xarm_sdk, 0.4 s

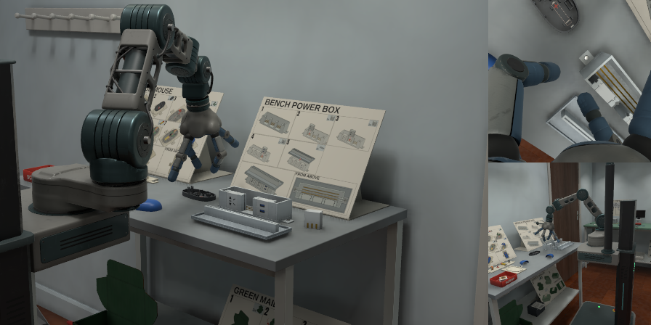R 518 -5 118, 22 4 -98, -4 -100 -5, 36, tips 0 -28 157, 123 0 139, 0 27 157, -124 0 138. Base. Camera -899 -1204 523, 78 59 -21, 60 -80 0
arm.set_servo_cartesian([517.7, -4.8, 117.7, -177.0, -12.4, -2.9])
arm.set_gripper_position(193)
arm.move_thumb(0.0, -28.2, 157.2)
arm.move_index(123.2, 0.0, 138.7)
arm.move_middle(0.0, 27.3, 157.4)
arm.move_ring(-123.8, 0.0, 138.3)
base.move(0.0, 0.0, 0.0)

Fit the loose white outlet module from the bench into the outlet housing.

arm.set_servo_cartesian([529.8, -110.2, 115.1, -174.6, -5.3, -29.2])
arm.move_thumb(0.0, -27.5, 157.2)
arm.move_index(123.8, 0.0, 137.3)
arm.move_middle(0.0, 27.3, 157.7)
arm.move_ring(-125.0, 0.0, 138.0)
